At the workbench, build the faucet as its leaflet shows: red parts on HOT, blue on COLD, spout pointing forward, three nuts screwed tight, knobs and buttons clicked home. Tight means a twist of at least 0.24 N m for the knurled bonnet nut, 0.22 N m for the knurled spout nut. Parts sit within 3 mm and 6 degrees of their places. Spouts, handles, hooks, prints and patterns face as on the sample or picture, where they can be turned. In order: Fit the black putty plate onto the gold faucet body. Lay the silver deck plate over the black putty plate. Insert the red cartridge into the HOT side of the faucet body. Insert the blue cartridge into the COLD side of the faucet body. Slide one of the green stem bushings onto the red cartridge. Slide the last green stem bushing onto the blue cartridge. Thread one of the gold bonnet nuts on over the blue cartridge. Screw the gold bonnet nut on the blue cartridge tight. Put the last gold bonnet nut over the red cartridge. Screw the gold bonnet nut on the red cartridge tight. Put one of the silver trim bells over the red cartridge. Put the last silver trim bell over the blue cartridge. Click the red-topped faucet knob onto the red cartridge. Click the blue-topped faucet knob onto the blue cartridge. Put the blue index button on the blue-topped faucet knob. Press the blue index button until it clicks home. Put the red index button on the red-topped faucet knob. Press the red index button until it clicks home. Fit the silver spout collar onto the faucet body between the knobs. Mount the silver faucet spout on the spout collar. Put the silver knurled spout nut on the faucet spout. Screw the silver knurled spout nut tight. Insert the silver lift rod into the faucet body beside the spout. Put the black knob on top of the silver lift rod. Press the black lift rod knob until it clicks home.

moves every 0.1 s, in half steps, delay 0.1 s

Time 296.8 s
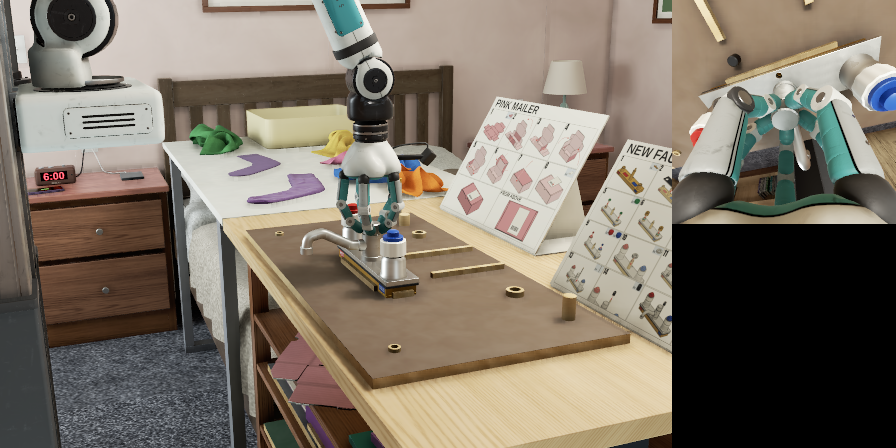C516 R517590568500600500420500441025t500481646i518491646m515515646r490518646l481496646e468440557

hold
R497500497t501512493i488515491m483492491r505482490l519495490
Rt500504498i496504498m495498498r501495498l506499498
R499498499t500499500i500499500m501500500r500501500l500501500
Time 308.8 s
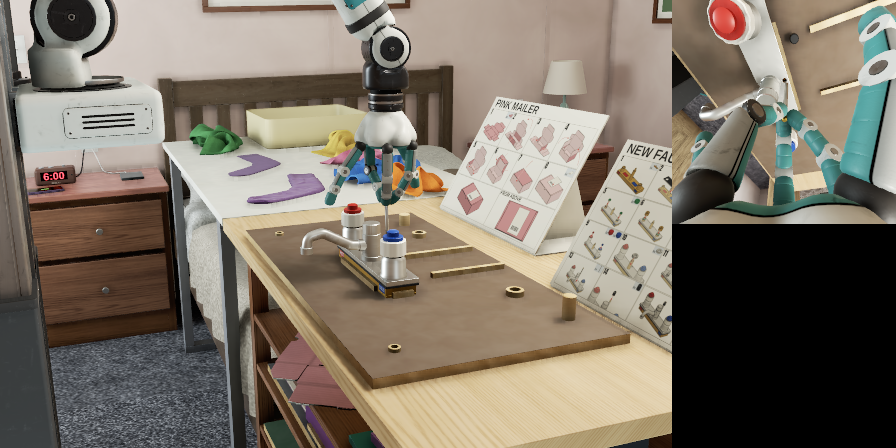C516 R523578570499600500559501419002t500493646i597468640m506508647r494508647l404469642e463435556

R499500499
hold
hold
R499502499503500500500
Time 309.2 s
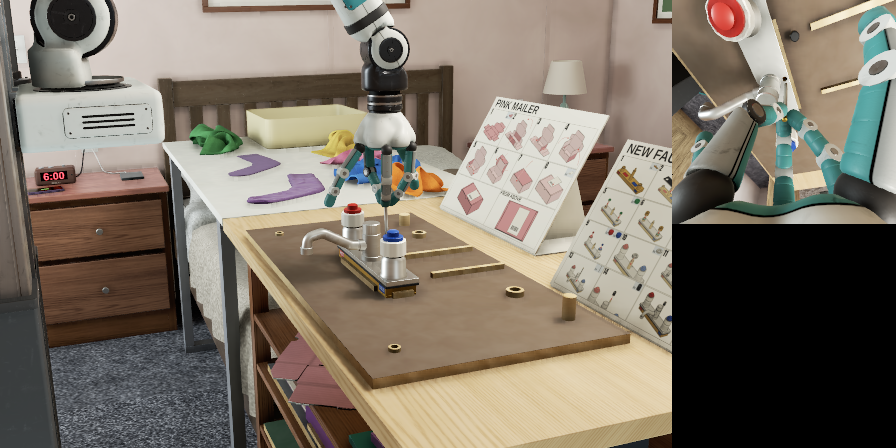C516 R523578570500600500559500420002t500493646i597468640m506508647r494508647l404469642e463435556

R500502497506500503500
R500504497504500504500
R500504497504502504500
hold
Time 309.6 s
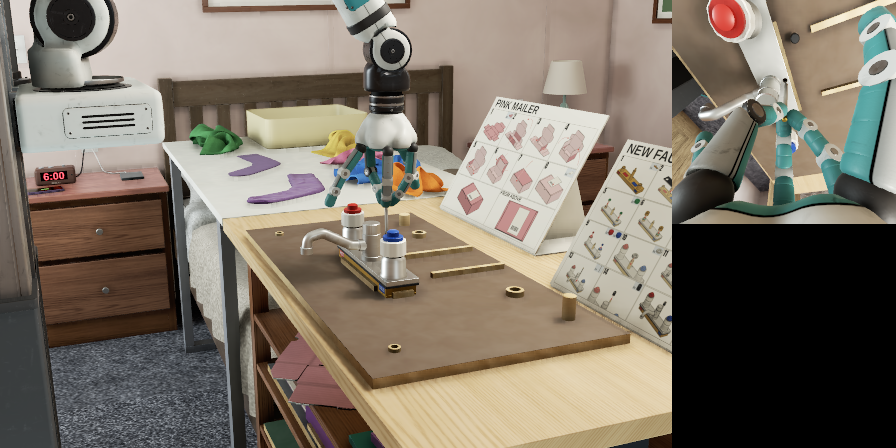C516 R523579570498600502559503420002t500493646i597468640m506508647r494508647l404469642e464436556

hold
hold
R497500500503498500500
R497502500506498500500
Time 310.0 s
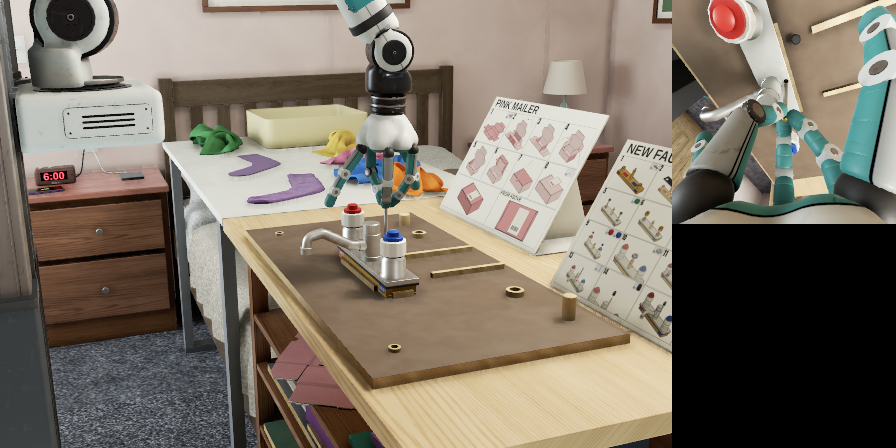C516 R523579570497600503559505419002t500493646i597468640m506508647r494508647l404469642e464436555

R499502499506500500500
hold
hold
hold
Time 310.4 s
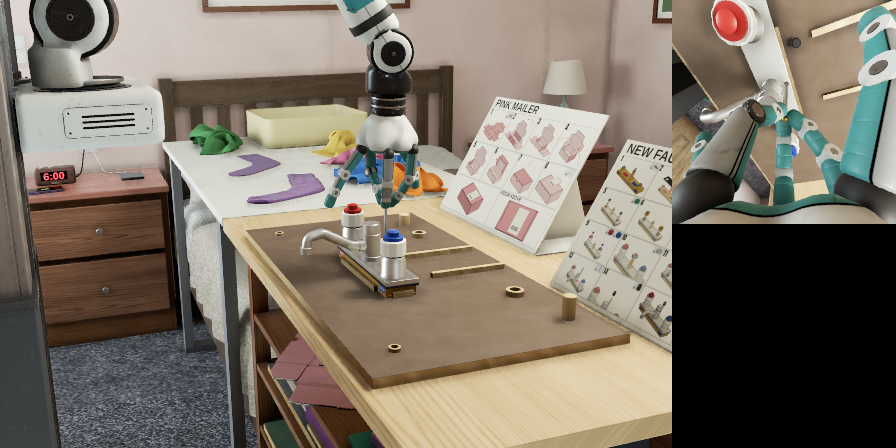C516 R523579570497600506559507420002t500493646i597468640m506508647r494508647l404469642e465436555

R499500499497500500500
R499500499494500500500
R499500499
hold
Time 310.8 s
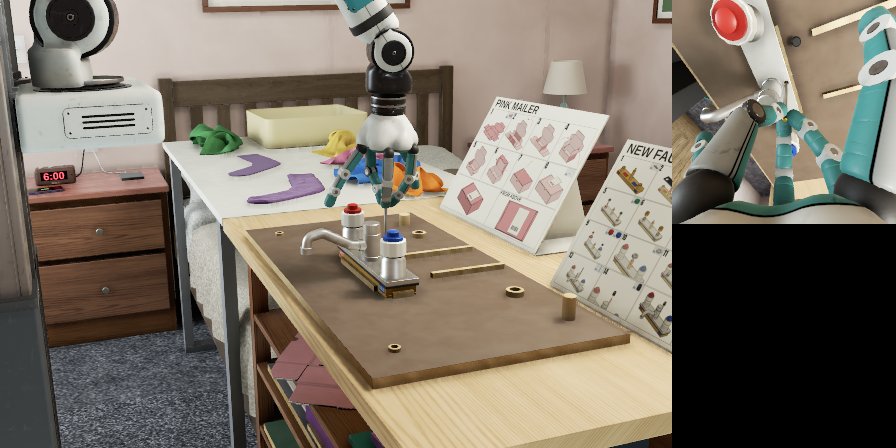C516 R523579570497600504559505419002t500493646i597468640m506508647r494508647l404469642e464436555

hold
R499504499503500500500
R499510499504500499500
R501512496
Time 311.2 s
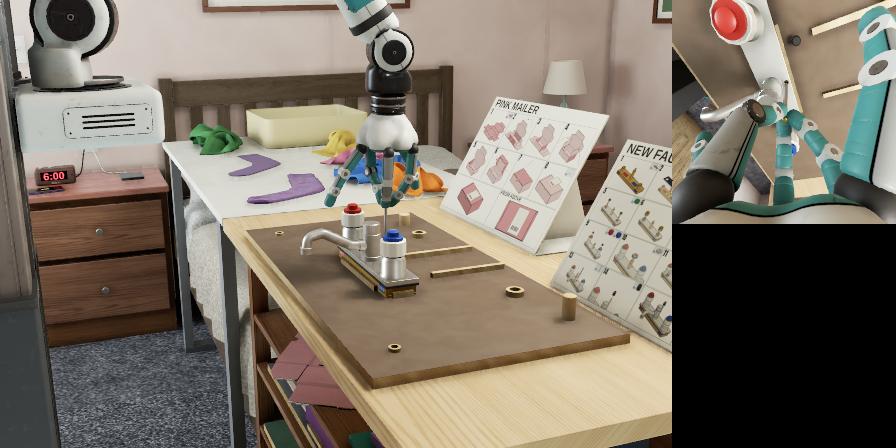C516 R523579570497600505559506419002t500493646i597468640m506508647r494508647l404469642e465436555

R504510496
R510506496
R510506496
R509508494
